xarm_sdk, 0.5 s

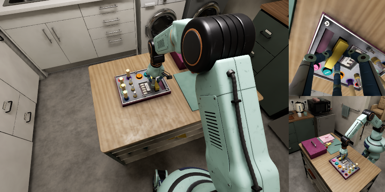R 530 221 57, 0 0 -100, -43 90 0, 32, tips 0 -22 148, 21 14 148, -21 14 148. Base. Head 7 59. Camera 37 218 701, 52 6 -85, 12 -99 0
arm.set_servo_cartesian([529.7, 220.8, 57.3, 179.9, 0.1, -154.6])
arm.set_gripper_position(194)
arm.move_thumb(0.0, -22.4, 147.6)
arm.move_index(20.9, 13.8, 147.5)
arm.move_middle(-21.3, 13.7, 148.0)
base.move(0.0, 0.0, 0.0)
head.move(7.1, 58.7)

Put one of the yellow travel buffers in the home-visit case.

arm.set_servo_cartesian([528.2, 219.6, 52.3, 179.9, 0.1, -154.6])
arm.set_gripper_position(108)
arm.move_thumb(0.0, -11.5, 143.1)
arm.move_index(17.1, 5.9, 145.4)
arm.move_middle(-17.5, 5.9, 145.9)
base.move(0.0, -0.1, 0.0)
